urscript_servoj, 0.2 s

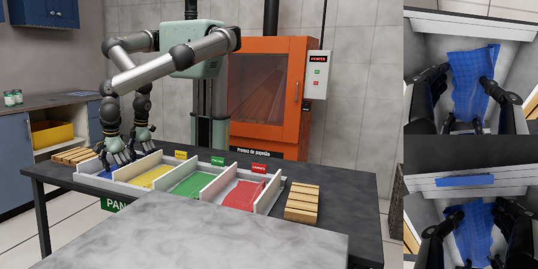R joints 85 -9 -122 78 -65 -1 77, 464 47 24, 4 -11 -99, -19 97 -11, 51, tips 0 -21 145, 23 54 146, 0 47 147, -23 54 147. L joints 79 7 -111 46 -64 14 -126, 626 87 26, -7 -12 -99, 20 -97 10, 62, tips 0 25 145, 23 -48 148, 0 -54 147, -23 -55 147. Torso joints 817. Base. Camera 1318 1051 460, -77 -59 -25, -61 79 1
servoj([1.4907, -0.1512, -2.1308, 1.3620, -1.1264, -0.0120, 1.3463]) # right
rq_move(153) # right
set_thumb([0.000, -0.021, 0.145]) # right
set_index([0.023, 0.054, 0.146]) # right
set_middle([0.000, 0.047, 0.147]) # right
set_ring([-0.023, 0.054, 0.147]) # right
servoj([1.3749, 0.1209, -1.9354, 0.8023, -1.1215, 0.2469, -2.1920]) # left
rq_move(130) # left
set_thumb([0.000, 0.025, 0.145]) # left
set_index([0.023, -0.048, 0.148]) # left
set_middle([0.000, -0.054, 0.147]) # left
set_ring([-0.023, -0.055, 0.147]) # left
set_torso([0.817])
set_base([0.000, 0.000, 0.0000])

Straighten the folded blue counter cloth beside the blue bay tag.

servoj([1.4890, -0.1556, -2.1330, 1.3553, -1.1284, -0.0098, 1.3449]) # right
set_ring([-0.023, 0.054, 0.146]) # right
servoj([1.3721, 0.1181, -1.9375, 0.7962, -1.1188, 0.2488, -2.1942]) # left
rq_move(129) # left
set_thumb([0.000, 0.026, 0.145]) # left
set_index([0.023, -0.047, 0.148]) # left
set_ring([-0.023, -0.055, 0.146]) # left
set_base([0.000, 0.000, -0.0005])
